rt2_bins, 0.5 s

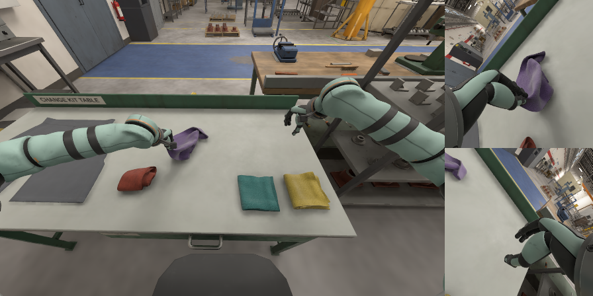R 557 -253 385, 0 0 -100, 98 17 0, 40, tips 13 13 104, 18 65 105, 4 66 105. L 524 203 313, 2 0 -100, -100 0 -2, 0, tips 11 -36 104, 19 -42 106, 4 -35 103. Base. Head 0 42. Camera 141 0 751, 65 0 -76, 0 -100 0

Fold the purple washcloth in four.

0 128 128 128 128 128 128 129 128 128 128 128 128 128 128 128 128 145 115 177 128 119 128 255 128 128 128 128 128 128 128 128 128 128 128 128 128 128
